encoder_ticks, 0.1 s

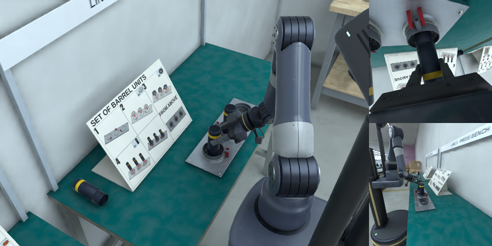R joints 60 48 115 80 57 -161, 380 -188 108, 72 40 -56, -49 87 -1, 44. Torso joints 544. Base. Camera -5 666 1069, 37 -62 -69, -86 -50 -1
2733,2597,3358,2957,2698,215,44,544,0,0,2048

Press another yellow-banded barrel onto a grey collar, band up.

2729,2595,3359,2955,2693,217,32,543,0,0,2048
